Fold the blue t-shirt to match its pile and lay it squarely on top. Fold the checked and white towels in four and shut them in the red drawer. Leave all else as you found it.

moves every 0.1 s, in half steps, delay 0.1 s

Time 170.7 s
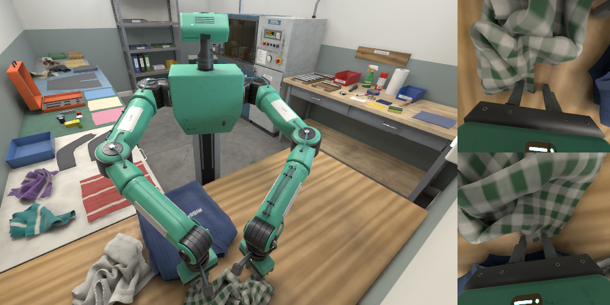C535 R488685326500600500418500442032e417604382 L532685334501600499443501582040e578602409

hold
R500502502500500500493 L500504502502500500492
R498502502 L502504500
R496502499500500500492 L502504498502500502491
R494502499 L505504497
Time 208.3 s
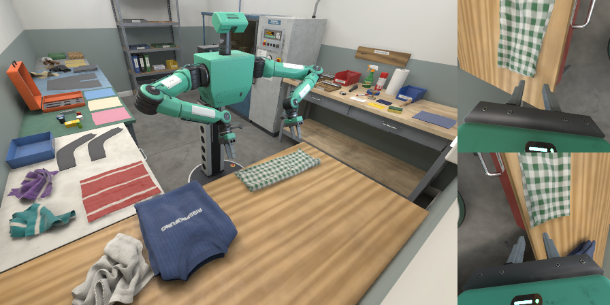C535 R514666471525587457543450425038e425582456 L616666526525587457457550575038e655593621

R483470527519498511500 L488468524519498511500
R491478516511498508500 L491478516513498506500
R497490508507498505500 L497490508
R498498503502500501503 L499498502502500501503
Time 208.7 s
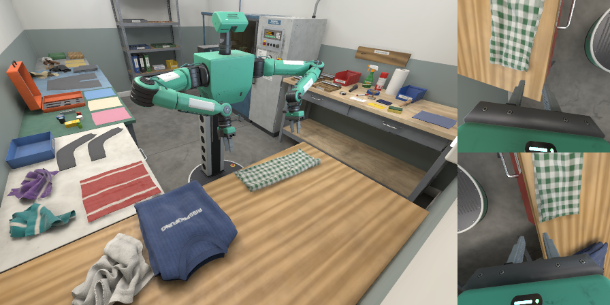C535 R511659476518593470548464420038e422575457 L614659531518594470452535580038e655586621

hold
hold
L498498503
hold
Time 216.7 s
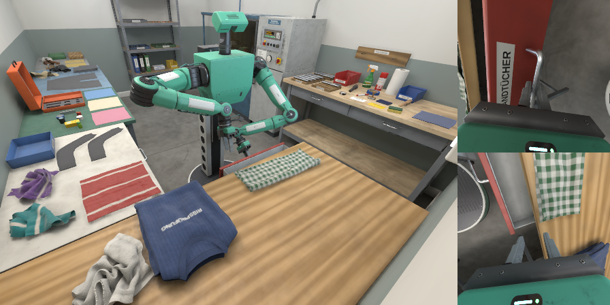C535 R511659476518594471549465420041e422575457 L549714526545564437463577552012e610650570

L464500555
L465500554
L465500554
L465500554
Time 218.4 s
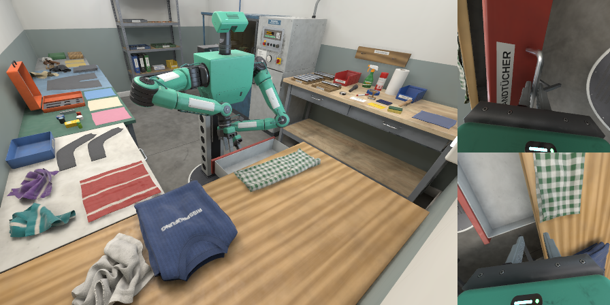C535 R511659476518594471549465420041e422575457 L536714544545564438463577552012e601661575

L486500524
L486500524
L486500524
L486500524
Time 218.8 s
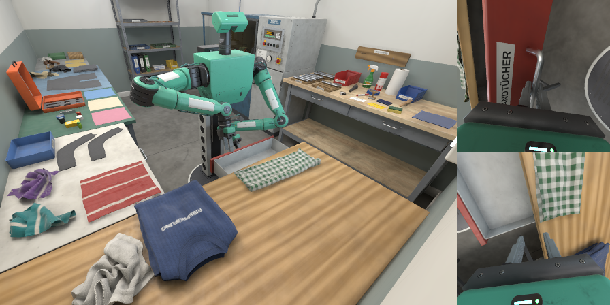C535 R511659476518594471549465420041e422575457 L534714546545564437463577552012e600662576

L487500522
L487500522
L486500524
L486500524
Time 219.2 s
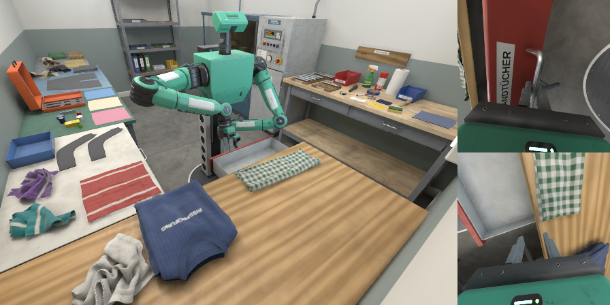C535 R511659476518594471549465420041e422575457 L533714548545564437463577552012e598663576

L486500524
L486500524
L486500524
L486500524
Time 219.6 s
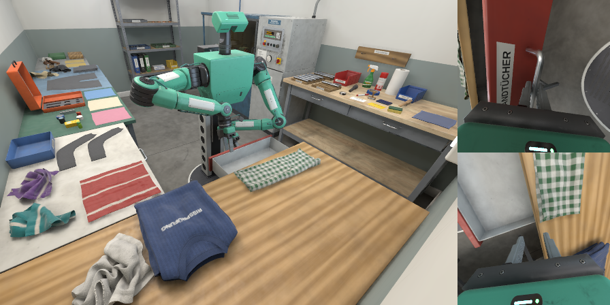C535 R511659476518594471549465420041e422575457 L531714551545564438463577552012e597665578

L487498522
L486498524
L487498522
L486498524
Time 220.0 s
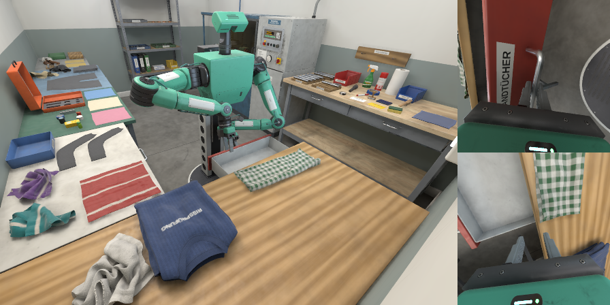C535 R511659476518594471549465420041e422575457 L530714553545564438463577552012e596668584

L487498522
L486498524
L486498524
L486498524
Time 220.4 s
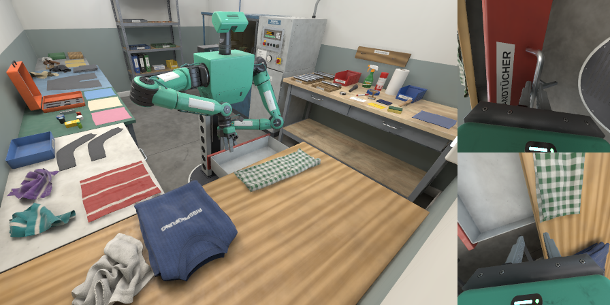C535 R511659476518594471549465420041e422575457 L529714555545564438463577552012e595671589

L486498524
L486498524
L486498524
L486498524
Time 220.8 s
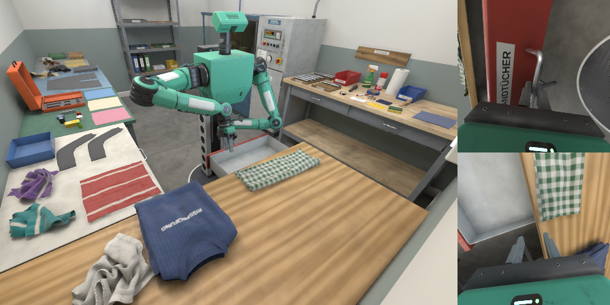C535 R511659476518594471549465420041e422575457 L527714557545564438463577552012e594673593

L487498522
L486498524
L487498522
L486498524
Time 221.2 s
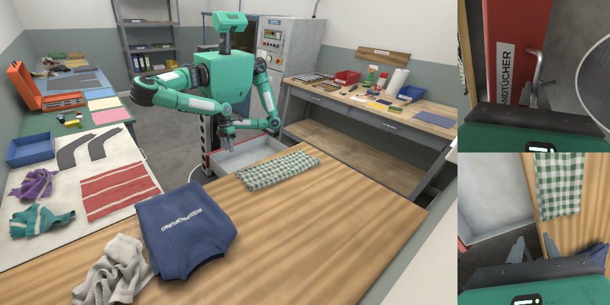C535 R511659476518594471549465420041e422575457 L526714559545564438463577552012e593675597

L486498524
L486498524
L486498524
L486498524
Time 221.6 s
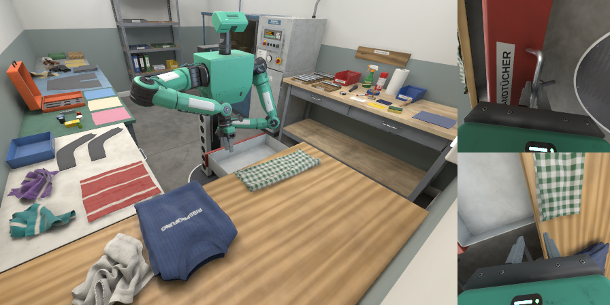C535 R511659476518594471549465420041e422575457 L524714561545564438463577552012e591676600

L487498522
L487498522
L486498524
L486498524
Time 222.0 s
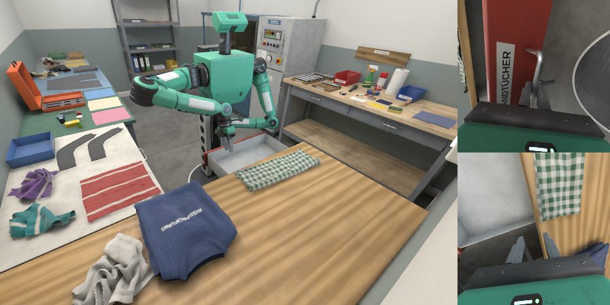C535 R511659476518594471549465420041e422575457 L523714563545564438463577552012e590678603

L486498524
L486498524
L486498524
L487498522
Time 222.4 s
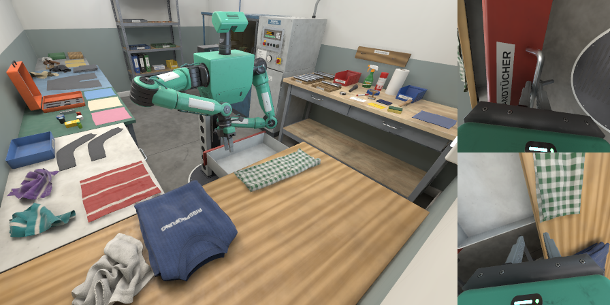C535 R511659476518594471549465420041e422575457 L522714565545564438463577552012e588679607

L487498522
L487498522
hold
hold
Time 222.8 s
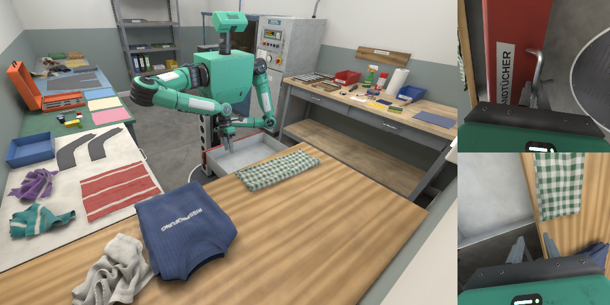C535 R511659476518594471549465420041e422575457 L520714567545564438463577552012e587680609

hold
Le495506528
L490498518503502502500
L487498522507502505500e493506531
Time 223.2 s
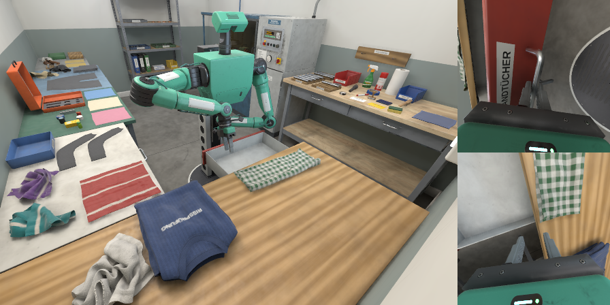C535 R511659476518594471549466420041e422575457 L520714567545564438463577552012e587680611

L486498524508500506500e492506529
L484498526508500506500e492506529
L486498524507500505500e493504524
L484498526508502506500e492504526
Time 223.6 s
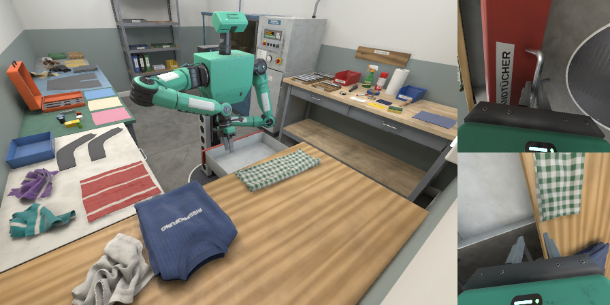C535 R511659476518594471549465420041e422575457 L519714569543568440461574555012e586681616

L484498526508502506500e492504526
L484498526508500506500e492504526
L484498526508500506500e492502526
L481498531508502506500e489504529
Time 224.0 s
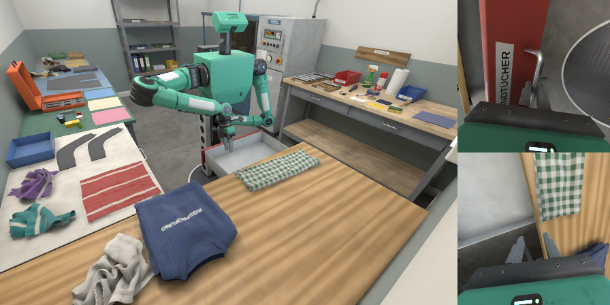C535 R511659476518594471549466420041e422575457 L518714571541571443459570558012e585682620

L499498504498500499500e503500495
hold
hold
hold
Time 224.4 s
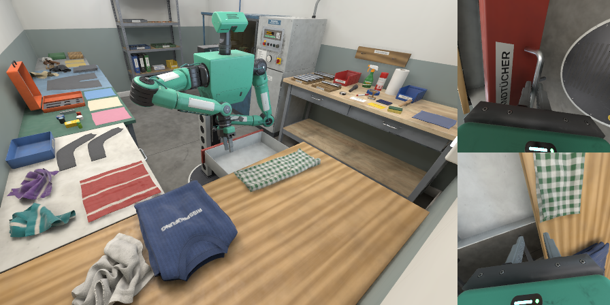C535 R511659477518594470549465420041e422575457 L518714571541571443459570558012e585682621

hold
hold
L499500504500500500518
hold
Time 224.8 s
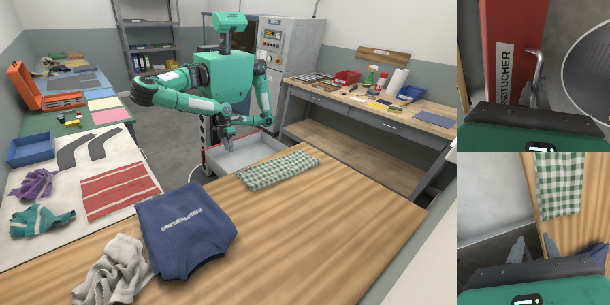C535 R511659476518594470549465420041e422575457 L518714571541571443459570558012e585682621

hold
hold
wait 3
L501498498
L505498496 B497500500
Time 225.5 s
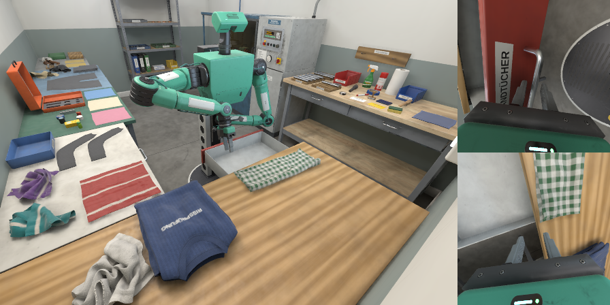C535 R511659476518594470549465420041e422575457 L518714571541571443459570558030e585682621

L509500491 B494500500
L510500490 B491500501
L510498485 B488499501
L515498481 B486499501
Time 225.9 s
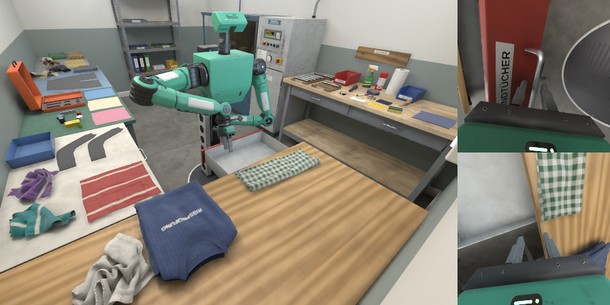C535 R510659478518594471549465420041e421575459 L518714571541571444459570558030e585681622

L518500478 B485500500
L519500477 B485500500
L519500477 B485499501
L517498480 B486499501
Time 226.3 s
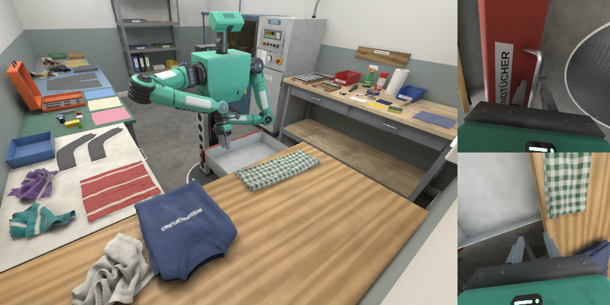C535 R506659483518594470549465420041e417575464 L518715571541571444459570558030e584680625

L515498482 B487500501
L513498485 B489500500
L510500490e511494488 B492500500
L506500492 B495500500
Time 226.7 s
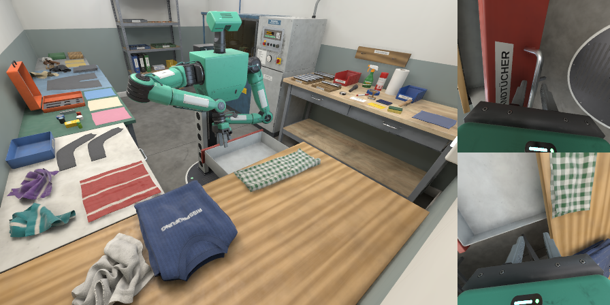C535 R503659487518594471549465420041e415575468 L518714571542571444458570558030e583679628

hold
hold
L500498503
hold
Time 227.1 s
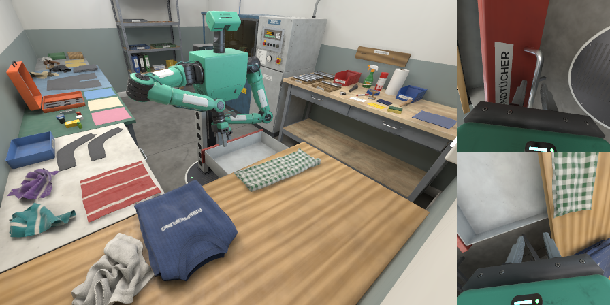C535 R503659488518594471549465420041e414575469 L518715571542571444458570558030e583679628

hold
hold
hold
R505496493503502502500 L492486511e489506519
R509492484507502505503 L487470522500500500497e478510541
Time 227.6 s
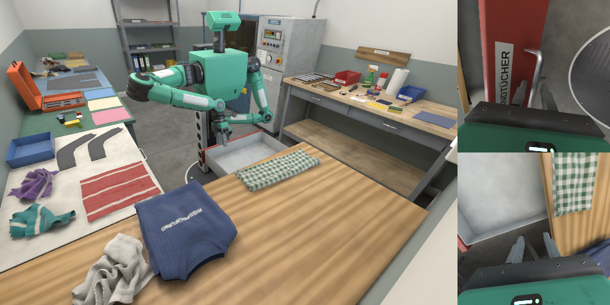C535 R503659488518594471549465420041e414575469 L518714571542571444458570558030e583679628

R512486472513504506500 L484448533498500499500e470512557
R515484464516506509503 L489432534495500497493e470510564
R519482459518506510500 L502420526491502496500e473506566
R520484461518506510503 L517416514489502495496e482502563
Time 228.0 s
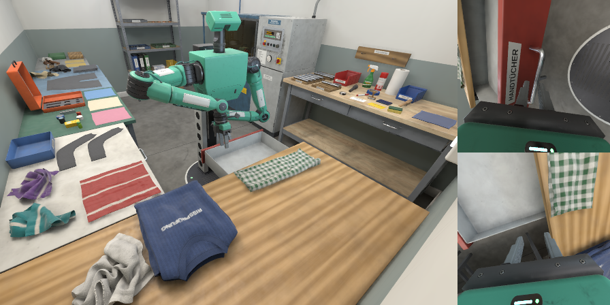C535 R505657482513597478548474416045e415572469 L515705576542571443459571557020e577681638

R522482459519506511500 L533424499490500493500e490498556
R520480458519508511500 L541438483492500494500e493496549
R520482458519508511500 L551462462497500498500e500494542
R521486463518508510500 L558484448500500500505e501494533
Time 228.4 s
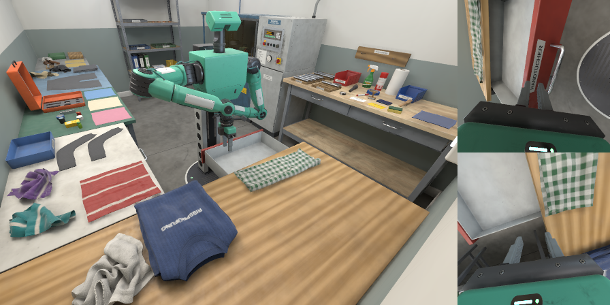C535 R509654473505599491545490411048e419570468 L520690576544566438462575553016e575681651

R529490466511510505500 L563496439502500501500e499494526
R532494469503516502503 L563498439502500501500e507496507
R535496471500520500500 L561498441502500501500
R537500472500522500500 L561498438502500501504
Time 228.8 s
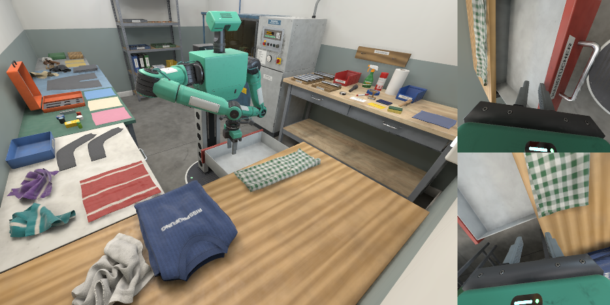C535 R515652466500600500538500408049e426569467 L533688564543567439462575554021e575680656

R540502472500522500500 L561498438503500502500
R541502473498520499500 L563496439
R541500473498520499500 L561496441500500503500e540490460
R540500474498522499500 L559496441500500503504
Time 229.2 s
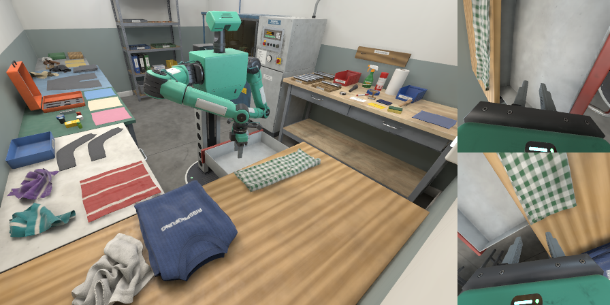C535 R523652459500600500523500403051e434570465 L546687551543568441461573556025e581679648

R538500473500522500500 L561498441503500502500
R538500473500520500500 L560496439505500503504
R542500471498522499500 L553488442508496506500
R543500469497522500500e553502501 L545478443514492512505
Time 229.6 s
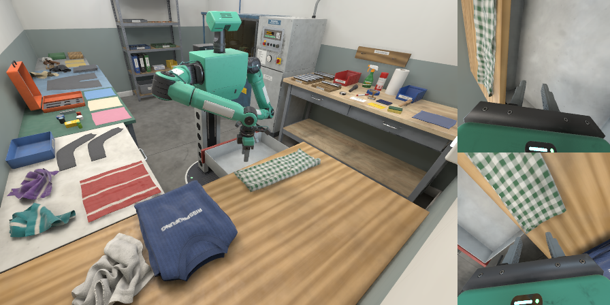C535 R531653453500600501508501400051e443571465 L559687538541571442459571558033e589677640

R543502469499524502500e557500503 L538470446520488517500
R542502471500524500500e554504504 L532464447522486521506
R542502471498522499500e549514503 L527462451524484522500
R542500471498522499500e551516504 L526462452525482520500
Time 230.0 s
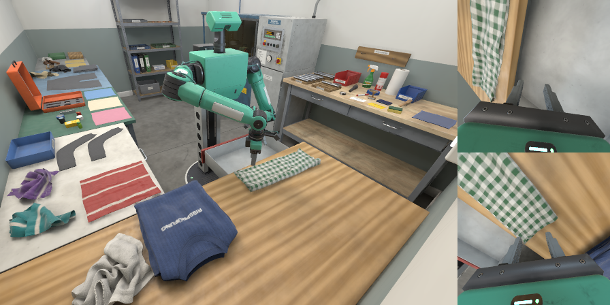C535 R540653446500600500491500400051e453572465 L567682526537581455447558562044e588676624

R543502477498524499500 L520466458521478519500e484484408
R542504486500524500500 L514472466515476520500e511470422
R541506497500522500500 L510476472509472519500e576436431
R540508509499522502500 L511480478507468517503e597420439
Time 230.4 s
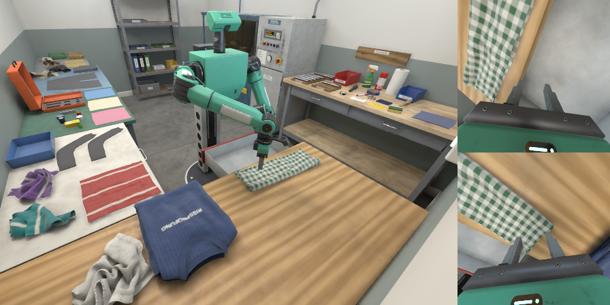C535 R549654441500600500475500403051e463574466 L571675517529592473431539560044e586673605

R540512516499524502500 L514482480508466516500e578426448
R538512519500524500500 L509482480507466517500e548442456
R535512520500524500500 L507480480507468517500e533452460
R536512518500522500500 L505480479507468517500e523458465
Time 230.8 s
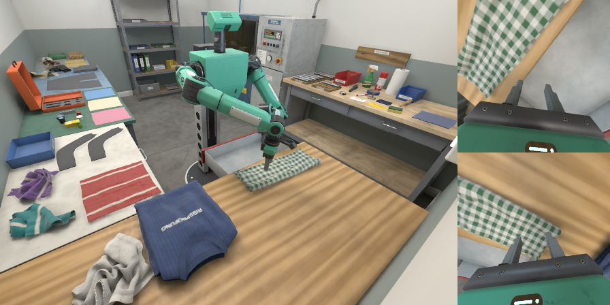C535 R558657443499600501459500409051e472576468 L574671512522596484414527544047e602658594

R538512519499522502500 L506482477507468517500e516464467
R539512520500522500500 L506482477507468517503e512468469
R537514521502524501500 L506482477507468517500e508472471
R537514521502524501500 L506480475506468516500e502474472
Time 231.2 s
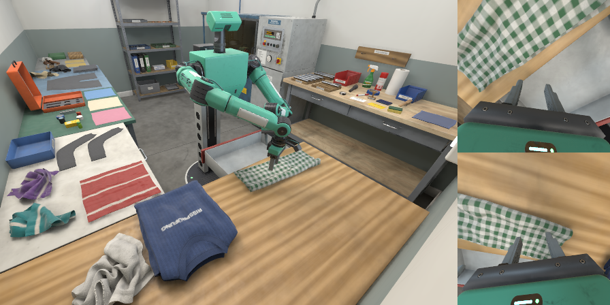C535 R566660447499600501444500417051e480579471 L575668507513599494404514523050e605650587

R537512521499524502500 L504482473506468516500e498480474
R538512519499522502500 L501486474504468515500e500480476
R538512519500522500500 L496496470501466508500e502478477
R538512519500524500500 L494504467496464502500e502476477
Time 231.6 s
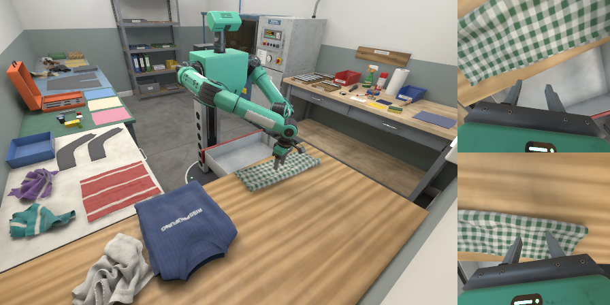C535 R574663450497600502431500428051e489582474 L576665501501600500400501501050e606646581

R538512519500524500500 L491510464496462499500e501476478
R537512521502522501500 L489510463496462499500e499476477
R537514521502522501500 L489512463496464499500e497476473
R533514519500522500500 L489512463496466499500e496478475
